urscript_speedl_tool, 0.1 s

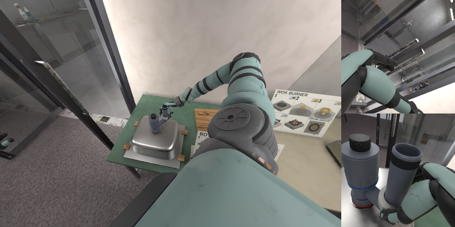R -30 556 456, -30 84 -46, -84 0 54, 44, tips 13 11 104, 18 67 105, 3 68 105. L -451 281 149, 32 -10 94, 90 -27 -33, 81, tips 13 10 103, 18 -89 104, 3 -89 105. Base. Head -46 49. Camera 784, 1 76 65, 100 -1 0

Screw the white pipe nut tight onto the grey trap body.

speedl(in_tool([0.004, 0.006, 0.004, -0.47, 0.04, 0.70]), a=5) # right
rq_move(163) # right
set_thumb([0.000, 0.000, 0.000]) # right
set_index([0.000, 0.000, 0.000]) # right
set_middle([0.000, 0.000, 0.000]) # right
speedl(in_tool([0.000, 0.000, 0.000, 0.00, 0.00, 0.00]), a=5) # left
rq_move(0) # left
set_thumb([0.000, 0.000, 0.000]) # left
set_index([0.000, 0.000, 0.000]) # left
set_middle([0.000, 0.000, 0.000]) # left
set_base([0.000, 0.000, 0.00])
set_head([0.00, 0.00])
